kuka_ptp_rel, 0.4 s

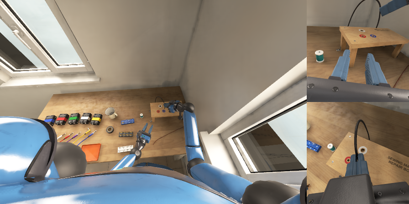R joints -10 10 100 33 -72 -42, 587 -8 975, 46 61 -64, 80 -61 0, 3. L joints -29 -30 102 69 18 116, 422 99 897, 96 -21 -17, -21 -98 1, 34. Torso joints 734. Base. Camera 103 13 1652, 59 10 -80, 16 -99 0

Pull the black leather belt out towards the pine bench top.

R: PTP_REL {A1 -0.11, A2 -0.54, A3 -2.63, A4 0.79, A5 2.63, A6 -1.95}
R: GRIP(0.1)
L: PTP_REL {A1 -7.81, A2 1.22, A3 -2.86, A4 3.30, A5 10.72, A6 -0.92}
